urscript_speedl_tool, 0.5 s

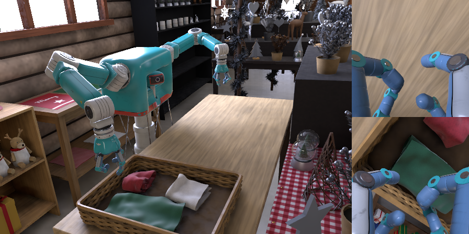R -239 493 825, 4 100 -2, 91 -4 -42, 37, tips 0 -28 121, 19 0 91, 0 23 124, -19 0 91. L 259 493 1806, 0 100 0, 69 0 72, 37, tips 0 27 120, 19 0 91, 0 -23 123, -19 0 91. Base. Camera 1445, -2 36 93, 100 7 0

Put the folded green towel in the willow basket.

speedl(in_tool([0.166, 0.001, -0.092, 0.07, 0.00, 0.00]), a=5) # right
rq_move(180) # right
set_thumb([0.000, 0.000, 0.000]) # right
set_index([0.000, 0.000, 0.000]) # right
set_middle([0.000, 0.000, 0.000]) # right
set_ring([0.000, 0.000, 0.000]) # right
speedl(in_tool([0.000, 0.000, 0.000, 0.00, 0.00, 0.00]), a=5) # left
rq_move(180) # left
set_thumb([0.000, 0.000, 0.000]) # left
set_index([0.000, 0.000, 0.000]) # left
set_middle([0.000, 0.000, 0.000]) # left
set_ring([0.000, 0.000, 0.000]) # left
set_base([0.000, 0.000, 0.000])
